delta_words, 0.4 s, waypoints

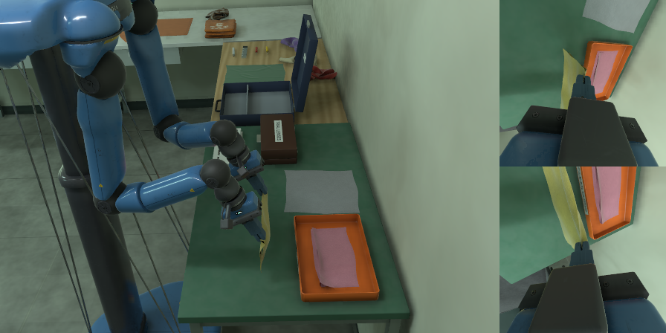R -15 893 994, 46 89 -3, 89 -46 -4, 2. L -5 894 1194, 45 89 -2, 89 -45 -4, 2. Base. Camera 1070, -3 56 83, 100 5 0

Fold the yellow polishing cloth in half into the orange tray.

R right 63 up 8 near 4 ccw 1 tipright 5 open 1 L right 60 up 8 near 4 tipright 5 open 1 B500500500
